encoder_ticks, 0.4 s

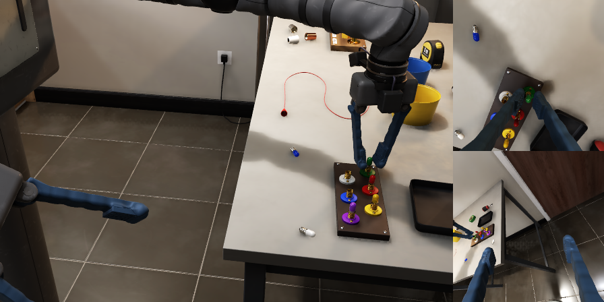R joints -23 58 42 142 96 -82 -115, 438 -369 171, 75 28 -60, 1 -91 -42, 124. L joints 86 8 -84 38 118 -109 -6, 710 118 44, 0 0 -100, 95 32 0, 16. Camera 624 -707 547, -18 83 -53, 98 22 1
1783,2707,2527,3662,3137,1117,739,124,3025,2134,1089,2482,3395,806,1985,16

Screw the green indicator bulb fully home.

1783,2706,2527,3662,3137,1117,739,124,3050,2131,1013,2472,3454,837,2628,16
